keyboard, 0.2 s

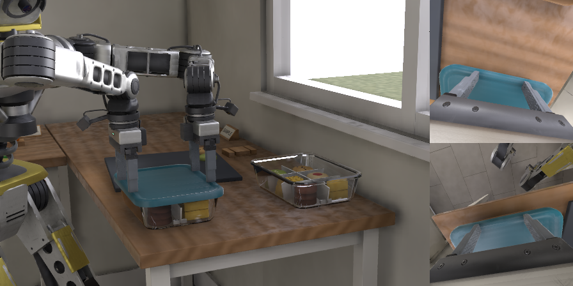R -202 402 1402, 0 100 0, -35 0 94, 93. L -38 403 1465, 1 100 0, 36 0 -93, 93. Base. Camera 1268, -1 22 97, 100 3 0

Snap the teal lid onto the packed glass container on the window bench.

R> f1 L> w1
